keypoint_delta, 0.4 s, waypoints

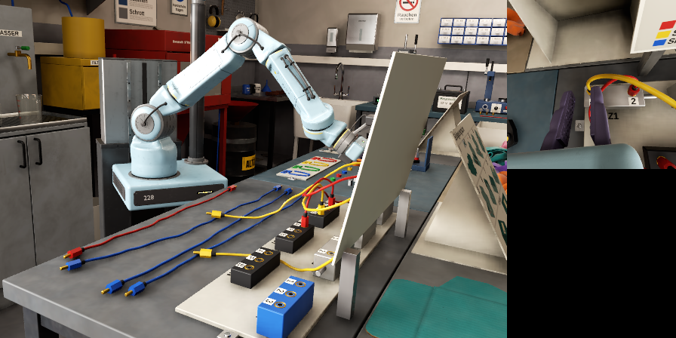R 328 261 1125, 79 53 -33, -38 0 -92, 21. Camera 393, 1 24 97, 100 -4 0

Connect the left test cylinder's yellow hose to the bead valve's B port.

R450401527500499499500499499
